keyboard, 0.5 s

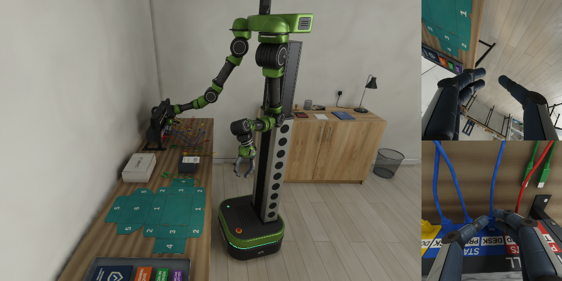R -366 842 1753, -24 97 -2, 4 -1 -100, 8, tips 0 -14 145, 12 10 147, -12 12 147. L 153 685 944, -24 88 -42, 93 33 17, 22, tips 0 20 146, 12 -19 147, -12 -19 147. Base. Camera 1706, 0 46 89, 100 1 0

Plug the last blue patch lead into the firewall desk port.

R> a6 r1 w1 x8 thumb 0 1 -1 index 0 -2 -1 middle 0 -2 -1 L> x1
